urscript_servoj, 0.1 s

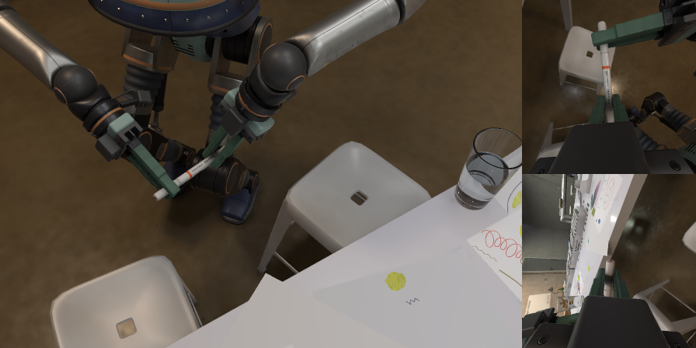R joints 68 -3 -90 70 -114 21 -93, 478 261 95, 26 85 -46, -3 -47 -88, 12. L joints 32 87 -43 120 99 -56 9, 384 293 91, 26 -43 -87, -35 -88 33, 12. Torso joints 280. Camera 856 593 823, -53 -23 -82, -41 91 0
servoj([1.1902, -0.0458, -1.5691, 1.2262, -1.9926, 0.3699, -1.6197]) # right
rq_move(216) # right
servoj([0.5538, 1.5245, -0.7419, 2.0976, 1.7201, -0.9711, 0.1504]) # left
rq_move(216) # left
set_torso([0.280])

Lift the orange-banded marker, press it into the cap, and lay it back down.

servoj([1.1875, -0.0503, -1.5672, 1.2255, -2.0041, 0.3713, -1.6104]) # right
rq_move(146) # right
servoj([0.5522, 1.5247, -0.7421, 2.0988, 1.7209, -0.9657, 0.1469]) # left
rq_move(255) # left
